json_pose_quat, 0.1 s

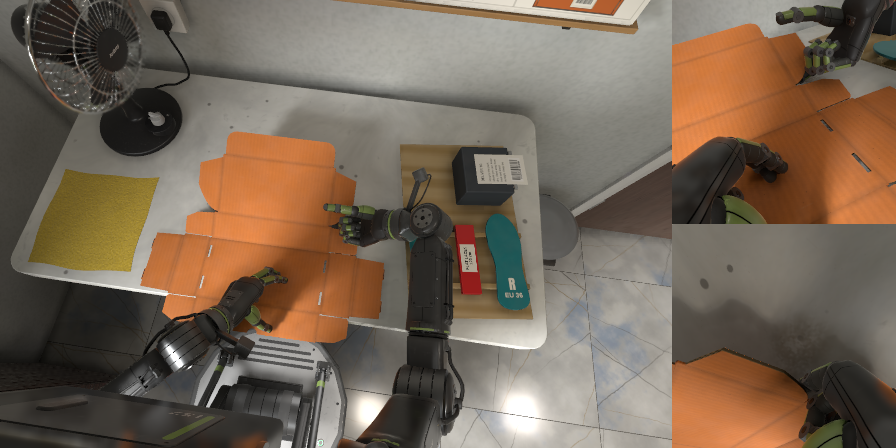R 463 -142 82, 3 100 0, 13 -1 -99, 63, tips 15 -5 124, 15 102 124, 6 44 75, -10 40 66, -22 39 60. L 267 -47 18, 2 -43 -90, -100 7 -6, 89, tips 15 6 124, 24 -99 125, 8 -98 124, -10 -40 66, -22 -39 60. Base. Camera 173 -187 809, 35 4 -94, 14 -99 1
{"right": {"position": [0.463, -0.142, 0.082], "rotation": [0.703, -0.708, -0.033, -0.056], "gripper": 0.063, "thumb": [0.015, -0.005, 0.124], "index": [0.015, 0.102, 0.124], "middle": [0.006, 0.044, 0.075], "ring": [-0.010, 0.040, 0.066], "little": [-0.022, 0.039, 0.060]}, "left": {"position": [0.267, -0.047, 0.018], "rotation": [0.139, 0.662, -0.717, 0.169], "gripper": 0.089, "thumb": [0.015, 0.006, 0.124], "index": [0.024, -0.099, 0.125], "middle": [0.008, -0.098, 0.124], "ring": [-0.010, -0.040, 0.066], "little": [-0.022, -0.039, 0.060]}, "base": [0.000, 0.000, 0.000]}

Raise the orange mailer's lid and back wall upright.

{"right": {"position": [0.464, -0.142, 0.084], "gripper": 0.048, "thumb": [0.015, -0.005, 0.125], "index": [0.014, 0.091, 0.126], "middle": [0.006, 0.044, 0.074], "ring": [-0.010, 0.041, 0.066], "little": [-0.021, 0.039, 0.060]}, "left": {"position": [0.263, -0.047, 0.006], "rotation": [0.150, 0.662, -0.718, 0.153], "gripper": 0.088, "thumb": [0.014, 0.003, 0.124], "index": [0.024, -0.098, 0.126], "middle": [0.005, -0.100, 0.127], "ring": [-0.010, -0.040, 0.067], "little": [-0.021, -0.039, 0.059]}}
